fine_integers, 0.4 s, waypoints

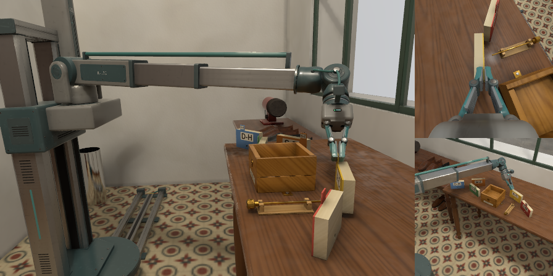R 888 -529 887, -21 -66 -72, -95 31 0, 2. Camera 595 -1184 1090, -2 97 -22, 100 1 -5
88824,-52948,88699,14496,-19880,5828,222

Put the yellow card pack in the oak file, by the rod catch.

86632,-50886,97457,14838,-19578,6055,49
